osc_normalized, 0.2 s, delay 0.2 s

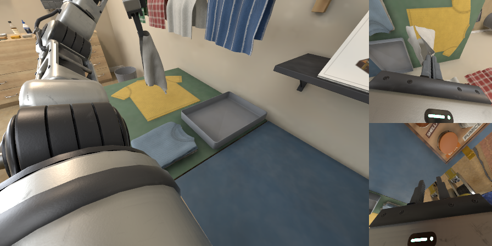R 312 -140 200, -14 10 -99, -60 -80 0, 30. L 317 684 397, 25 24 -94, 24 92 30, 2. Base. Head 55 42. Camera 88 68 504, 43 61 -67, 82 -57 0

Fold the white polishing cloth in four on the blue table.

[0.000, 0.000, 0.000, 0.000, 0.000, 0.000, 0.46, 0.072, -0.203, 0.012, 0.055, -0.051, -0.088, 1.00, 0.000, 0.000, 0.000, 0.000, 0.000]
